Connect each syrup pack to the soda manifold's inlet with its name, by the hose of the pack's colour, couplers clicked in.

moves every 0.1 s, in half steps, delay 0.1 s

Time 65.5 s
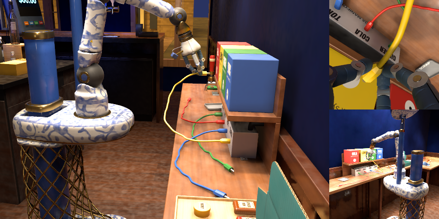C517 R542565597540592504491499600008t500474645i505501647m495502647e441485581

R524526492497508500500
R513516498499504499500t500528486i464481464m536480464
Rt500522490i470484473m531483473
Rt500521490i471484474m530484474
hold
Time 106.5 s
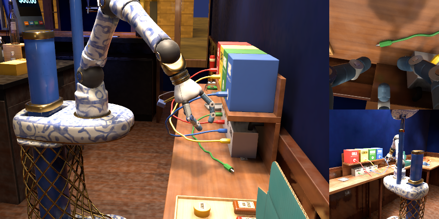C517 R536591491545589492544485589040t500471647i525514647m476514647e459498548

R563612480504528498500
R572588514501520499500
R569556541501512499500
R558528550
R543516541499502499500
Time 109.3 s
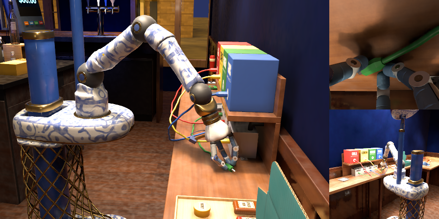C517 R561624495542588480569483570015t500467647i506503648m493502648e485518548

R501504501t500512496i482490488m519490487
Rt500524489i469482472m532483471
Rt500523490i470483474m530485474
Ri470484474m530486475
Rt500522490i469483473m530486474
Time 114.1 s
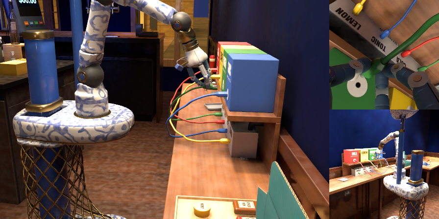C517 R544569553541591507482500598009t500472645i505502647m496499646e445486572

R513492510499504507500
R520490511499504507500
R523492511499504507500
R520494505
R517498502
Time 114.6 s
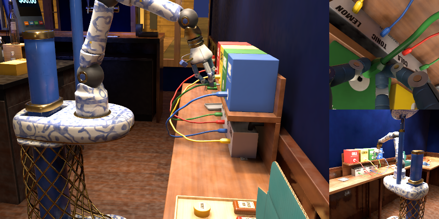C517 R548567555536593506485500599009t500472645i505502647m496499646e449487572

R513500498
R510500498
R508498500
R508498500
R508500500
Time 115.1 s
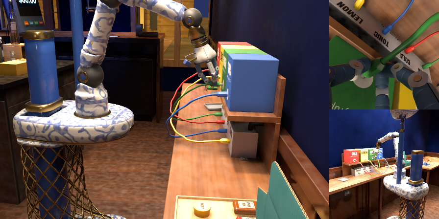C517 R551567555536593506485500599009t500472645i505502647m496499646e452489571

R510500498
R513500498t500524489i467482469m532485470
R516500498t500527487i464480464m535483466
R516500498t500530485i462479460m537482461
R516500498i461479459
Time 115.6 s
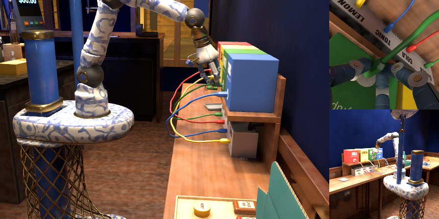C517 R553567555536593506486500599008t500472645i506502647m497499646e454489570

R518500498
R523500499
R525500499
R527502498
hold
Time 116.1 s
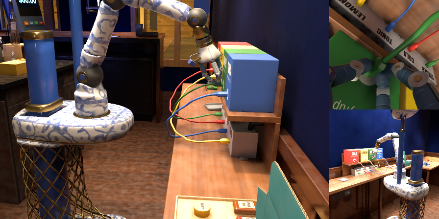C517 R556567555535593505486499599007t500474645i506502647m498500646e457490570

R518500498
hold
hold
R508502500
R501502499
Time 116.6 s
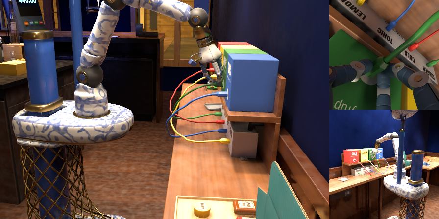C517 R556567555536593505487499599007t500475644i506503648m498501646e457491570

R496502499
R493502499
hold
R494500500
hold
hold
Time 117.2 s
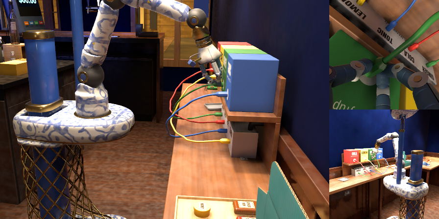C517 R555567555537593505485500599007t500474644i505503647m497500646e456490570

R499498499500500500500
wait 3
R500500500
hold
Ri462478458
Ri463478458m535480460
R499500499t500520491i472483474m526485475
R496500499t500506498i493495494m507495494
R494500500501500501500t500499500i504501500m496500500
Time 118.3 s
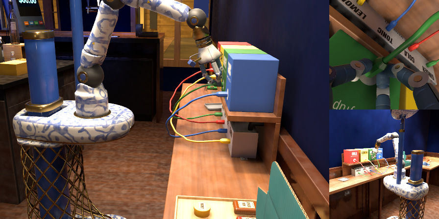C517 R555567555537593505486500599008t500474645i506503647m497500646e456490570

Rt500499500i505501501m495500500
Rt500499500i505501501m496500500
Rt500499500m497500500
Rt500493500i506503499m493504500
Rt500487501i512507499m485511500
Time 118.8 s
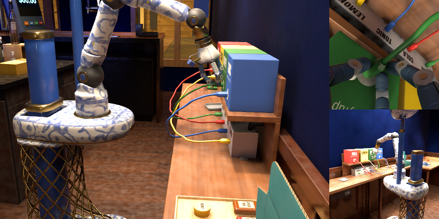C517 R555567555536593506486499599018t500471645i511505648m491501646e455490570

R500500500t500489501i515509499m483512500
Rt500496501i511507500m486510501
Rt500501501m486507502
R504500504t500503501m487506502
R503498506t500504500i500500499m486506502
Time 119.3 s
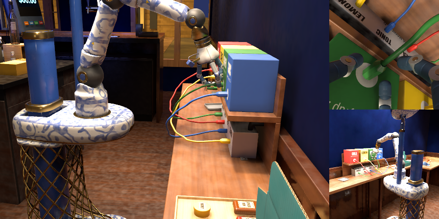C517 R554568555536593506486499599044t500461647i526514647m482512645e455490570

R497490506t500504500m485506503
R487478505t500505500i499500500
R475462503t500505500m487503502
R462444502t500504500m491501501
R448428503t500504500m502498500
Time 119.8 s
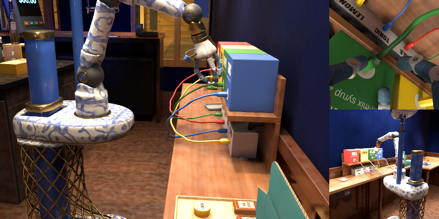C517 R550562556536593506485499599049t500468647i525514647m468518647e451488572

R443424501t500503500m507497500
R463450501m508497499
R486482500
hold
hold
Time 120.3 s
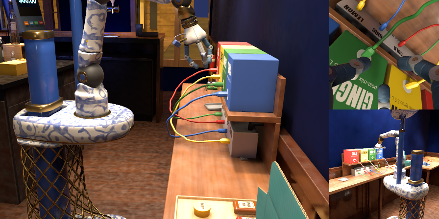C517 R541550556536593506486499599042t500471647i525514647m474515647e441485575

R463472501t500497500i503502500m498501500
R431446503t500491500i508505500m493504500
R415440505499500499500t500486500i512507500m488507500
R428456506t500483500i515509500m485509500
R448472505
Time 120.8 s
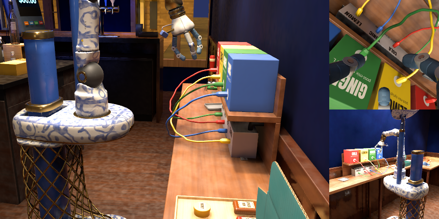C517 R528541556537593505486500599062t500460647i534519647m467519647e430484580

R463480504t500494500
R480490500
hold
R500500500
hold
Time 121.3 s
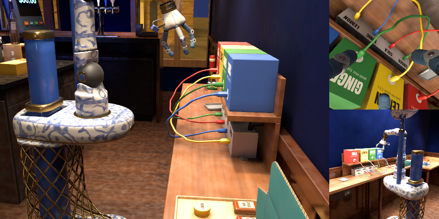C517 R522537557537593505486500599081t500452647i542524647m458524647e423484583

hold
hold
hold
hold
hold
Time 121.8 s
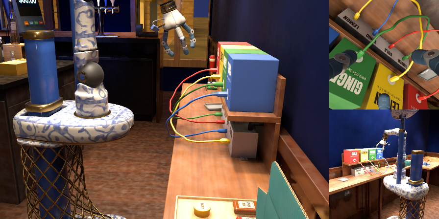C517 R522537557537593505485500599081t500452647i542524647m458524647e423484583

hold
hold
hold
hold
hold
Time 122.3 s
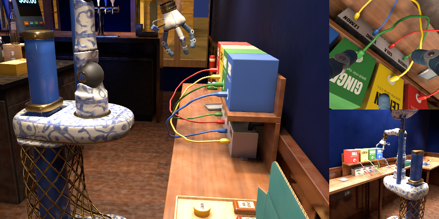C517 R522537557537593505485500599081t500452647i542524647m458524647e423484583

done
